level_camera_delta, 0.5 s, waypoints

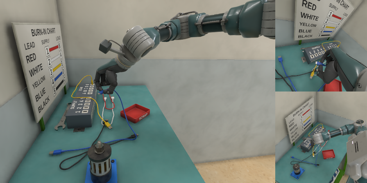R -113 227 511, -16 98 -10, -73 -5 68, 1, tips 18 35 106, 19 57 108, 6 46 62, -11 44 55, -22 42 51. Base. Camera 1194, 2 39 92, 100 -4 0

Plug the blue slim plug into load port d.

R512499596524467486499t501509495i501490494m500500500r501499501l501500501 B500499500
